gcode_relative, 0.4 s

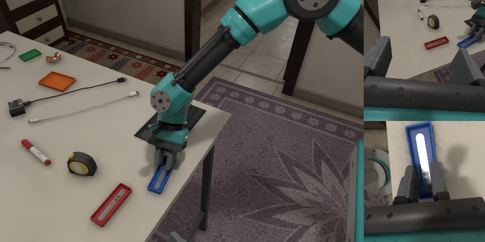R 645 82 37, -4 54 -84, 100 5 -2, 22. L 512 382 220, 89 -44 -12, -45 -84 -30, 94. Camera 389 517 694, 30 -65 -70, -92 -40 -2

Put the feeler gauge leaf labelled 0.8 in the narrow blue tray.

T1 G91 G1 X-5.7 Y-1.8 Z28.2 A0.7 B-1.2 C0.5 S45.9
